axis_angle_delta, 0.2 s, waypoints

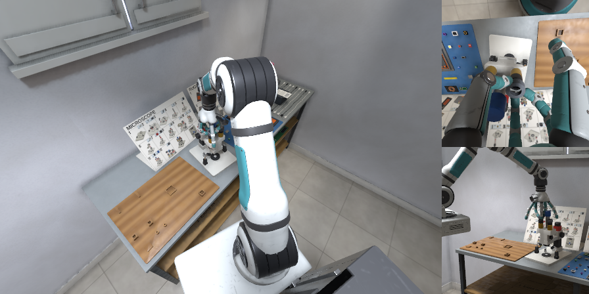R 617 -124 264, 0 -1 -100, 58 81 -1, 29, tips 0 -22 145, 89 -29 145, 13 19 145, -14 18 146, -90 -29 145. Base. Camera 11 149 904, 58 -31 -75, -48 -88 0

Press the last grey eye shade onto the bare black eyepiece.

position: -0.1 -0.1 -0.9; rotation: -0.53 -0.84 -0.03 0.5; gripper: 1.4; thumb: 0.0 2.8 -1.9; index: 0.1 -0.1 0.0; middle: -1.4 -2.2 -1.6; ring: 1.6 -2.4 -1.8; little: 0.0 0.0 0.0
base: 0.0 0.0 0.0
